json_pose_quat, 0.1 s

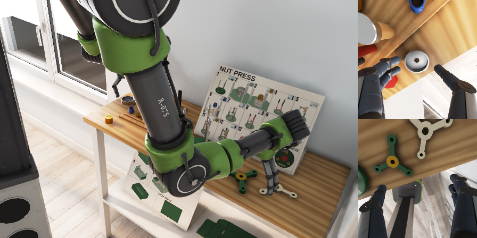R 530 -147 99, 0 0 -100, 13 -99 0, 126, tips 0 -75 146, 12 74 147, -12 74 147. L 426 583 44, 0 0 -100, -94 34 0, 70, tips 0 44 146, 12 -43 147, -12 -43 147. Base. Camera -88 -629 770, 47 70 -55, 85 -52 7
{"right": {"position": [0.530, -0.147, 0.099], "rotation": [0.001, -0.998, -0.063, 0.000], "gripper": 0.126, "thumb": [0.000, -0.075, 0.146], "index": [0.012, 0.074, 0.147], "middle": [-0.012, 0.074, 0.147]}, "left": {"position": [0.426, 0.583, 0.044], "rotation": [0.001, -0.575, 0.818, 0.000], "gripper": 0.070, "thumb": [0.000, 0.044, 0.146], "index": [0.012, -0.043, 0.147], "middle": [-0.012, -0.043, 0.147]}, "base": [0.000, 0.000, 0.000]}

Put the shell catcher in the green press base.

{"right": {"position": [0.531, -0.147, 0.099]}, "left": {"position": [0.427, 0.583, 0.024], "index": [0.012, -0.042, 0.147], "middle": [-0.012, -0.042, 0.147]}}
